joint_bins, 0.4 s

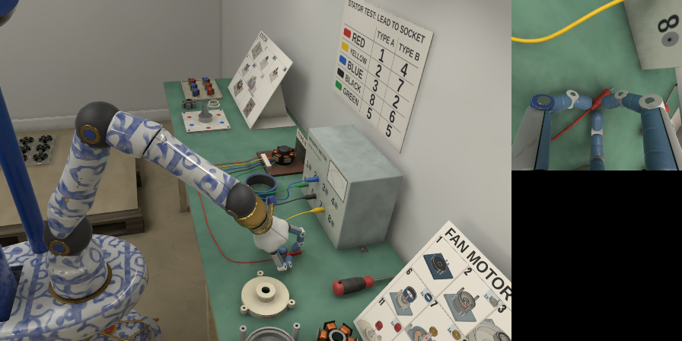R joints 17 17 -8 105 37 32 3, 594 -153 787, 56 6 -82, 50 -82 28, 17, tips 0 -16 132, 15 8 133, -14 9 133. Torso joints 266. Base. Camera 283 -843 1539, 24 80 -56, 96 -26 4

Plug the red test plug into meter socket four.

128 128 128 128 128 128 128 14 128 132 128 128 128 127 132 125 128 128 128 128 128
